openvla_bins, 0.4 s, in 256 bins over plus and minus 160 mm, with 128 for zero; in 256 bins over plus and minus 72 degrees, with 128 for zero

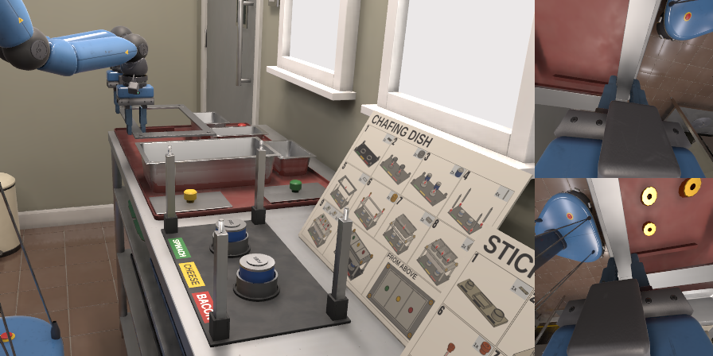R -367 -136 1568, -5 95 32, 93 -7 35, 27. L -463 -222 1805, -5 95 32, -93 7 -35, 27. Base. Camera 490, 4 -95 -32

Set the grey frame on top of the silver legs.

168 125 67 128 129 128 42 169 125 67 128 128 128 41 128 128 128
